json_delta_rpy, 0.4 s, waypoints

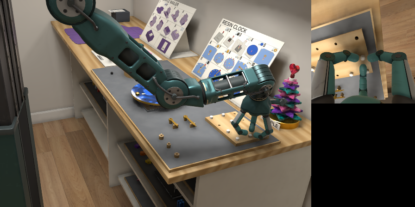R 624 64 873, 0 1 -100, -52 -86 -1, 23, tips 0 -20 135, 18 10 135, -17 10 135. Base. Camera 117 -837 1467, 18 88 -45, 98 -18 4

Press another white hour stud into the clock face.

{"arm": {"position": {"x": 0.1, "y": 0.0, "z": -8.1}, "rotation": {"roll": -0.1, "pitch": -0.2, "yaw": 0.1}, "grip": 0.09, "thumb": {"thumb_x": 0.0, "thumb_y": 2.5, "thumb_z": -0.5}, "index": {"index_x": -4.4, "index_y": -2.4, "index_z": -1.2}, "middle": {"middle_x": 3.6, "middle_y": -2.0, "middle_z": -1.4}}}
